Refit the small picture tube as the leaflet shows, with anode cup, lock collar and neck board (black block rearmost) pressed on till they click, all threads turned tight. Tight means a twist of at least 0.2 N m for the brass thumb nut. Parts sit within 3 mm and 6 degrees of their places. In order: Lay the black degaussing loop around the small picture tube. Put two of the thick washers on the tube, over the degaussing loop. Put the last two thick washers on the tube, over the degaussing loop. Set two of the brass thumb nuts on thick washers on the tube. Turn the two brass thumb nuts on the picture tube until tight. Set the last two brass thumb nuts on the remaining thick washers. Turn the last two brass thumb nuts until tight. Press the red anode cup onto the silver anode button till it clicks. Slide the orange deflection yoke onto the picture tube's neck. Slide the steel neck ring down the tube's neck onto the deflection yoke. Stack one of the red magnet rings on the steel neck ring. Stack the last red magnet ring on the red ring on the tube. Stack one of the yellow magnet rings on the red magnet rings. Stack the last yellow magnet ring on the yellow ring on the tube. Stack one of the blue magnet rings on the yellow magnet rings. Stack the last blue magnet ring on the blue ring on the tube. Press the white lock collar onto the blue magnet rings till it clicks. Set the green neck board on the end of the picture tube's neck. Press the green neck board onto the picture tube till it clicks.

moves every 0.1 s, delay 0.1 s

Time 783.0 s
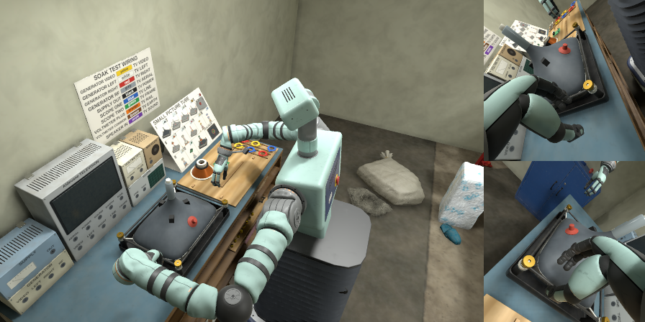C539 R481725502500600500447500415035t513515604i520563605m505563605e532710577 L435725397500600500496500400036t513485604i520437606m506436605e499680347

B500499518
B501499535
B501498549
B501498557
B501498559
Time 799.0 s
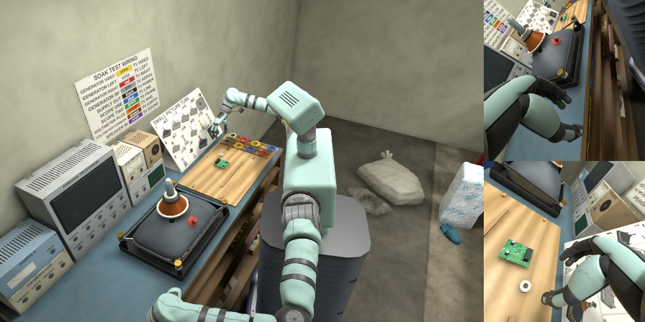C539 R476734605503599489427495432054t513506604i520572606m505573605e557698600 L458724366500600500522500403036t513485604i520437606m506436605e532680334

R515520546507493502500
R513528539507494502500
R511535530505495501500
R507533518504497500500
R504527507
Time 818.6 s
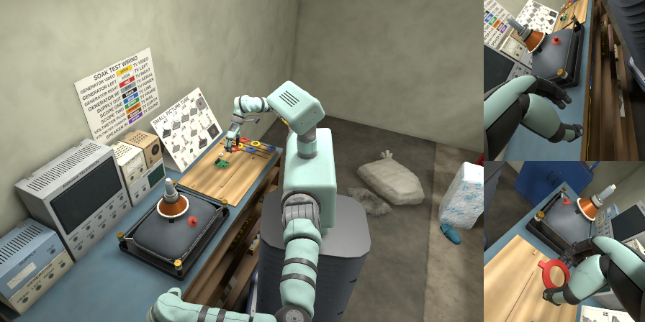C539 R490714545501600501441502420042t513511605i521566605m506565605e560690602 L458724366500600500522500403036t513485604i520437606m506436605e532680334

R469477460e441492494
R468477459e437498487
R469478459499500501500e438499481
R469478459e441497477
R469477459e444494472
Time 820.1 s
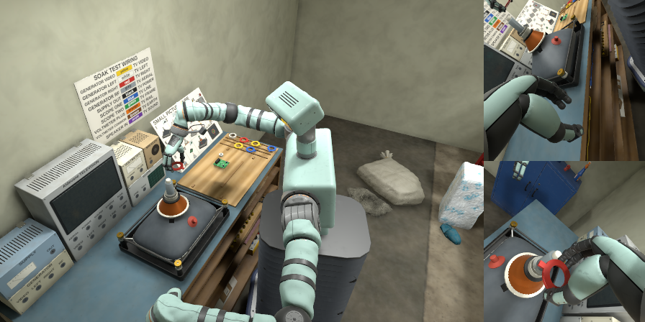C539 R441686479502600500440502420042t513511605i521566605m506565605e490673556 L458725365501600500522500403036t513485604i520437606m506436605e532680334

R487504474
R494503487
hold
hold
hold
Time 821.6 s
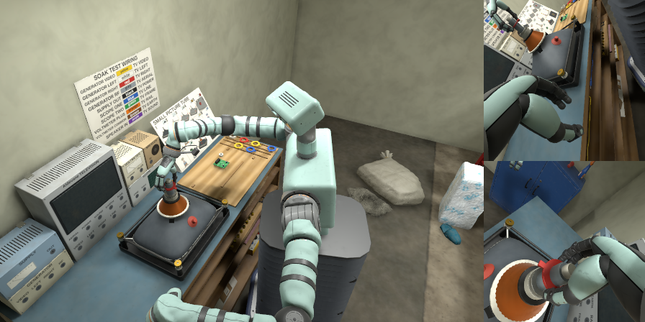C539 R436702469501600501441501419042t513511605i521566605m506565605e487683545 L458725365500600500522500403036t513485604i520437606m506436605e532680334

R501515501
R501510501
R502505501
hold
hold
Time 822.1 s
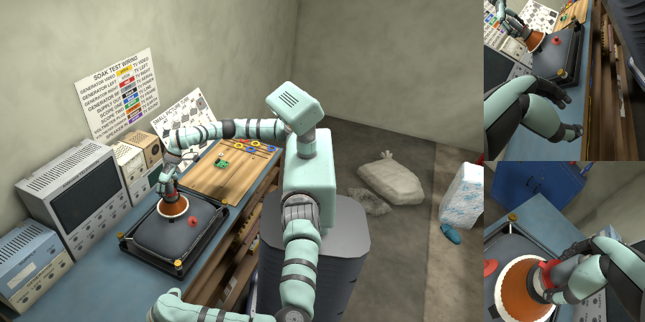C539 R436707469501600501441501419042t513510605i521566605m506565605e488687545 L458725365500600500522500403036t513485604i520437606m506436605e532680334

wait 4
Rt499511499
hold
hold
Rt500505500i500497500m500498500
Rt501500500i500501500m500499500
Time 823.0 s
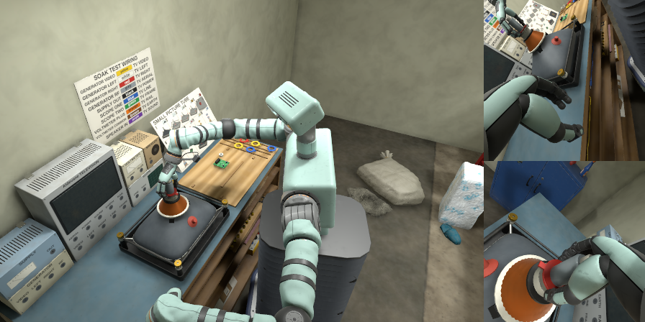C539 R436707469501600501441501419042t512510605i521566605m506565605e488687545 L458725365500600500522500403036t513485604i520437606m506436605e532680334

Rt501499500m500501500
Rt501499500i500502500m500502500
Rt500498500i500502500m500503500
Rt500498500i500503500m500503500
Rt500498500
Rt501500500m500503500
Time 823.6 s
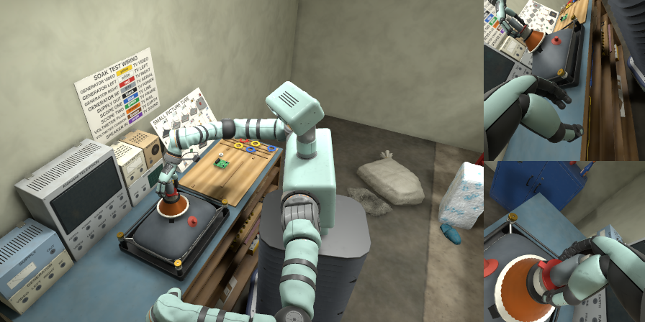C539 R436707469501600501441501419049t513507605i521570605m506569606e488687545 L458725365500600500522500403036t513485604i520437606m506436605e532680334

R502491501t500501500
R502478501i499500500
R502464502
R502452502
R508456512
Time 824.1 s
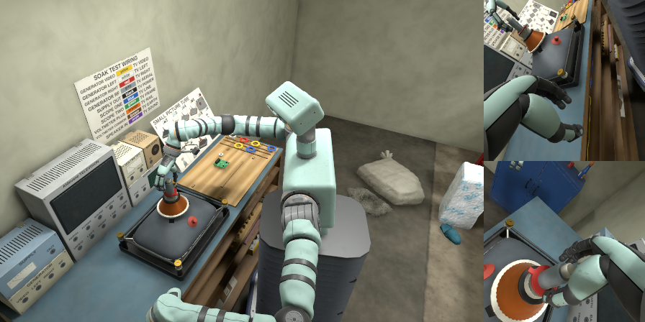C539 R436696470501600501441501419050t513508605i520570605m506571606e487681545 L458725365500600500522500403036t513485604i520437606m506436605e532680334

R517472531
R523489544
R524499550500500499500
R524506550e522512542
R524511549e525515541
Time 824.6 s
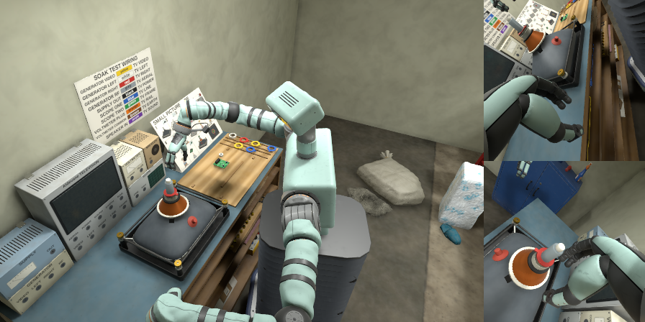C539 R447688491500600500441501419050t513508605i520570605m506571606e495677565 L458724366500600500522500403036t513485604i520437606m506436605e532680334

R523514548e529515540
R521516548e532515537
R521518548e535515535
R521519549e538515533
R521519549
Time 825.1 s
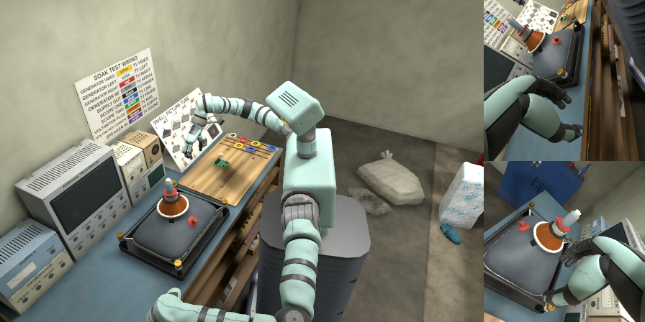C539 R457696515501600500441501419050t513508605i520570605m506571606e509683582 L458725365500600500522500403036t513485604i520437606m506436605e532680334

R521518548
R521519548500500500500
R521519548
R522519548e545507516
R521519548
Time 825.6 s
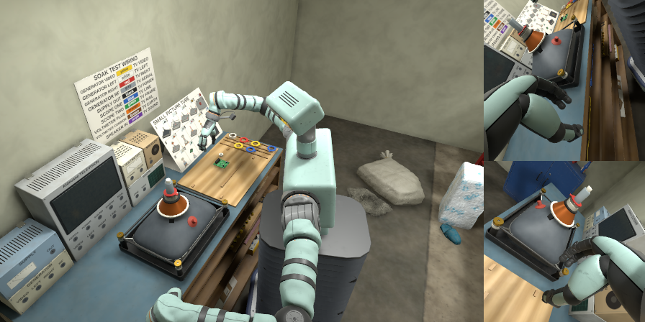C539 R469707543500600500441500419050t513508605i520570605m506571606e539689598 L458724365500600500522500403036t513485604i520437606m506436605e532680334

R521520548
R521520548
R521519548e536505504
R521519547e531509501
R522519547
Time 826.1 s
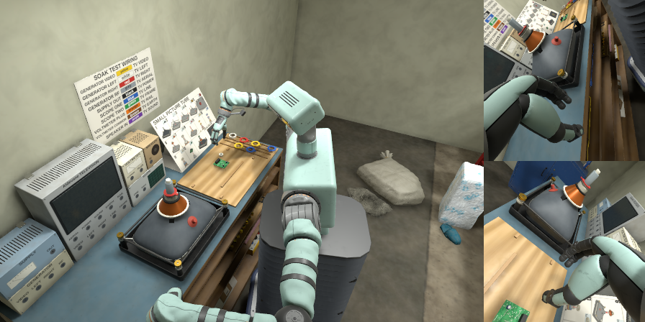C539 R478716566500600500441500419050t513508605i520570605m506571606e557691602 L458724366500600500522500403036t513485604i520437606m506436605e532680334

R522519548
R521519548
R521519548
R521519547501500500500
R522519547
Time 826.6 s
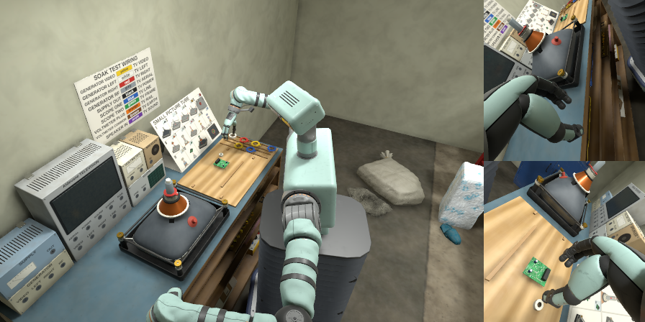C539 R490728595500600499441499419050t513508605i520570605m506571606e572696600 L458724366500600500522500403036t513485604i520437606m506436605e532680334

R522519548
R521519548
R521519547
R522520547
R520525543
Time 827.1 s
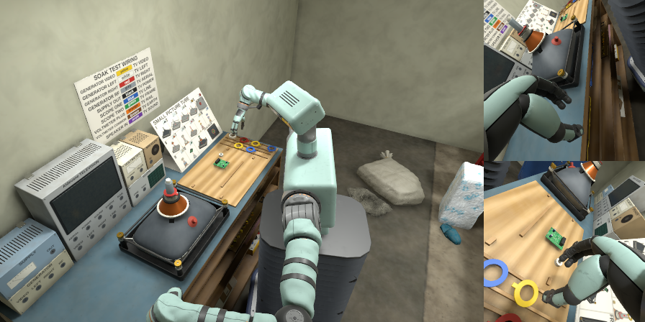C539 R501738620499600499441499419050t513508605i520570605m506571606e571698600 L458724366500600500522500403036t513485604i520437606m506436605e532680334

R517533537
R512536525
R507533512
R504523504
R502509500
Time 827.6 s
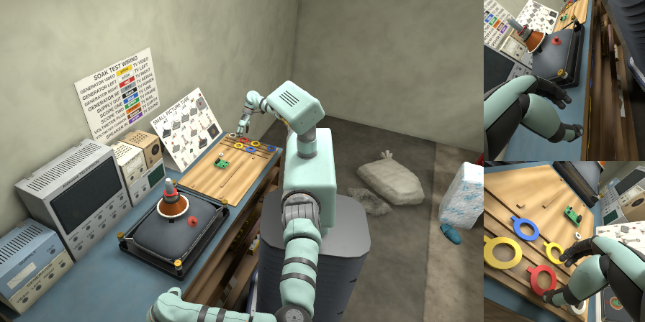C539 R506755632500600499441499419050t513508605i520570605m506571606e564705598 L458724366500600500522500403036t513485604i520437606m506436605e532680334

hold
hold
hold
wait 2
R500499499
hold
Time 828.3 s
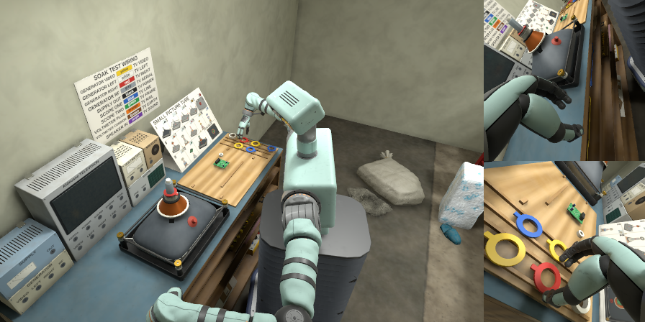C539 R506756632500600500441500419050t513508605i520570605m506571606e564705598 L458724366500600500522500403036t513485604i520437606m506436605e532680334

hold
hold
R501505499
R501511498
R501513499
R500511499
